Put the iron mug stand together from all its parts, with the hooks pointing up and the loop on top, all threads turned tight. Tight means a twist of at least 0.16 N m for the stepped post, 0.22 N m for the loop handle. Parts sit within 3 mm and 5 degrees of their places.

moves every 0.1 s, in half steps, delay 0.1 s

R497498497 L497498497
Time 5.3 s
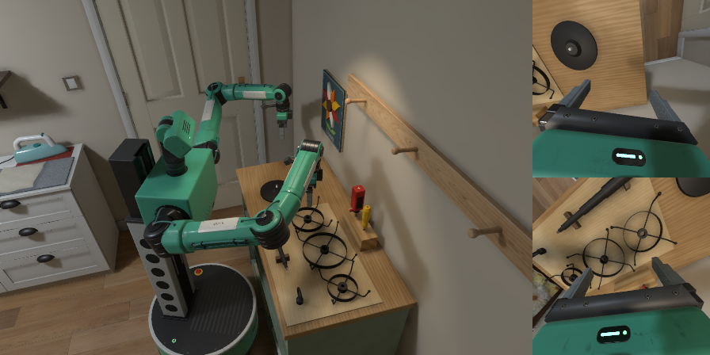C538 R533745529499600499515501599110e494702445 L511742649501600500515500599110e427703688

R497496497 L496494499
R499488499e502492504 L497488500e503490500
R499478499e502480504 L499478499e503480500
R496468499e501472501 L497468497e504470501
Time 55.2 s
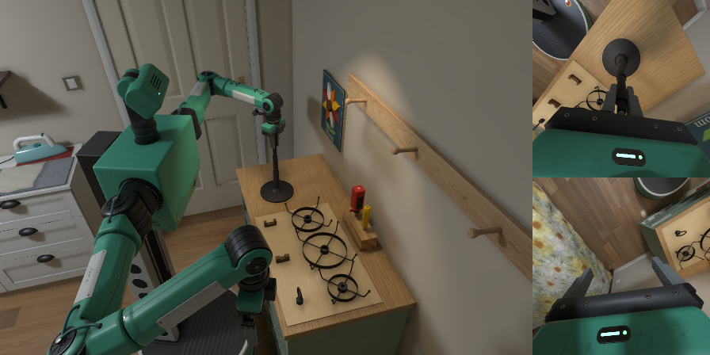C538 R487687364499600499514501599110e406668337 L500732605501600500573499568018e424676660

L497498506501616499500
L497498506501616499500
Re504500498 L497498506500616497500e500506500
L497498506500616497500
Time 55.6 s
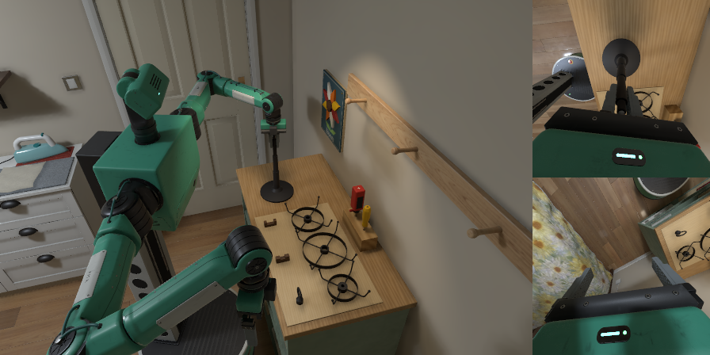C538 R487687364499600499514501599110e406668337 L500732605501600500599499486018e424675660

L499498504500614497500
L499498504500614497500
L500498506500616497500
L499498504499616499500
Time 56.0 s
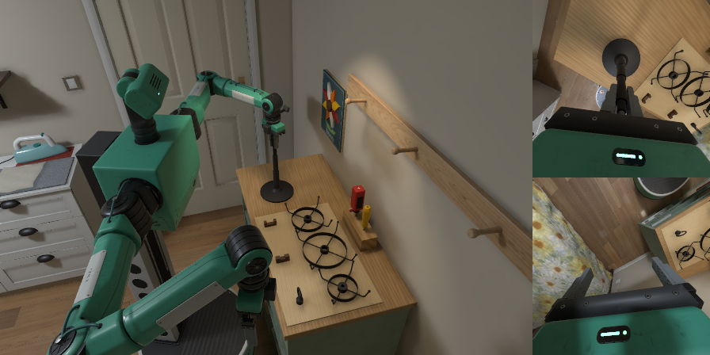C538 R487687364499600499514501599110e406668337 L500732605501600500551499414018e424676660

L499498504499616499500
Re504500498 L500498503499600499500e500506500
L500498503499556499500
hold
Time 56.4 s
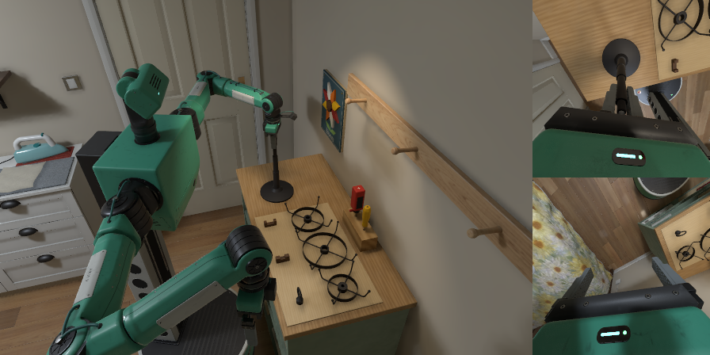C538 R487687364499600499514501599110e407668337 L500732605501600500469500405018e424676660

L500498503499502499500
hold
hold
L499500501500500500500
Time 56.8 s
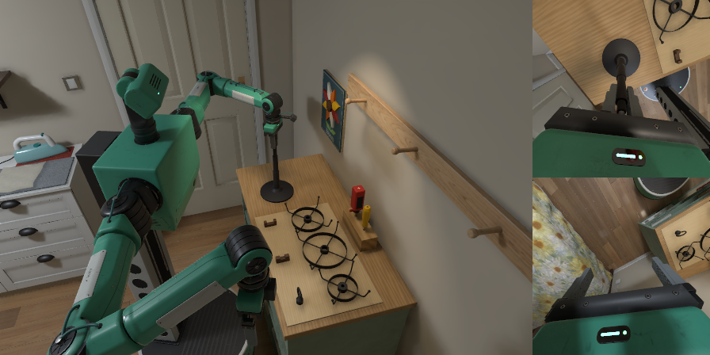C538 R487687364499600499514501599110e407668337 L500732605501600500461500408018e424676660

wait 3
L499500501500498500510
L499500501500500500509
L499500501500500500500
L497498500
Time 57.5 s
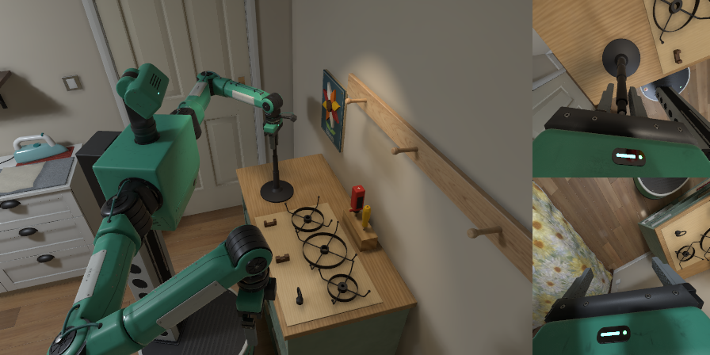C538 R487687364499600499514501599110e407668337 L500732605501600500461500408027e424676660

L497496500500492500509
L497496500499452499500
L499498501499412499500
L499498501500396500500
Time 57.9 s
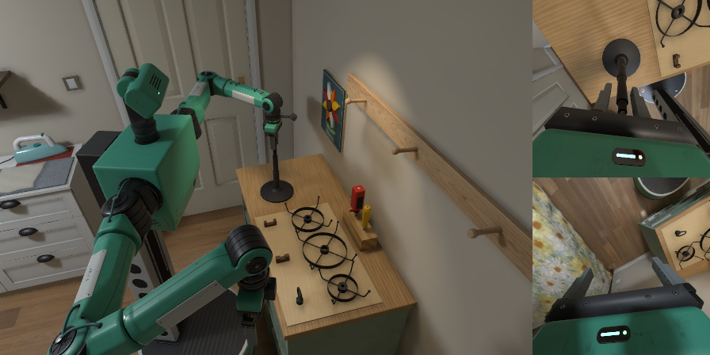C538 R487686364499600499514501599110e407668337 L500732605501600499477500403036e423676660

L499498501501394501500
L499498499500392500500
L499500499500392500500
L497498500500394500500
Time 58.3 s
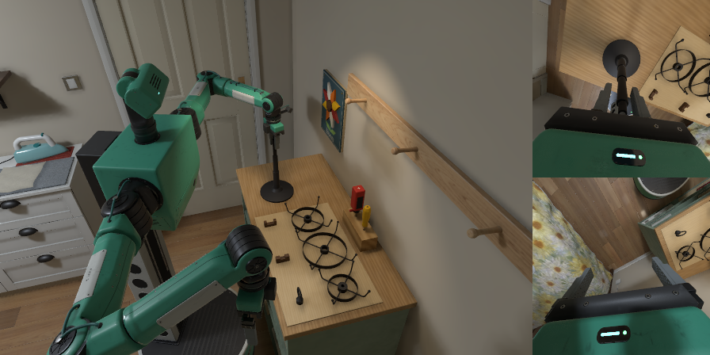C538 R487686364499600499514501599110e407668337 L500732605501600500555499417036e424675660

L497498500500394500500e504504498
L497500500500392500500
L497498500501392501500
L497498500501394501500
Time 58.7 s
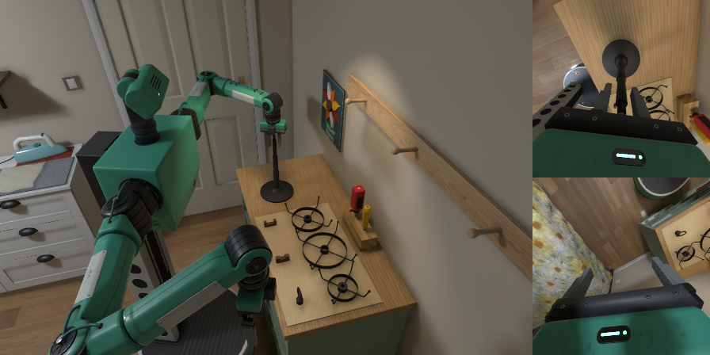C538 R487687364499600499514501599110e407668337 L500732605501600500599499484036e424676660

L499500501500394500500
L499498501500392500500
L497498500500392500500
L497500500500394500500
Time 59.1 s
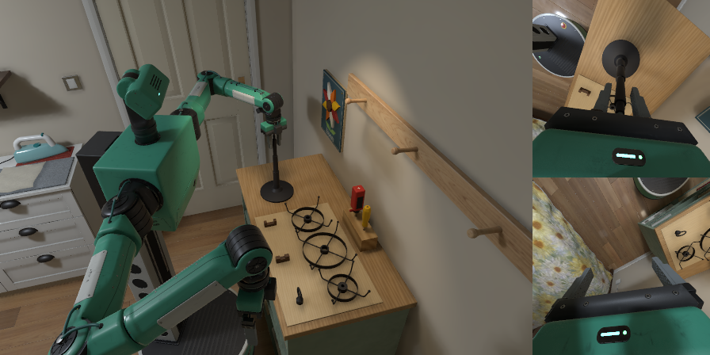C538 R487686364499600499514501599110e407668337 L500732605500600500578500562036e424675660

Re504500498 L497498500500394500500e503506500
L497498500500392500500
L500498500500392500500
L497500500500394500500
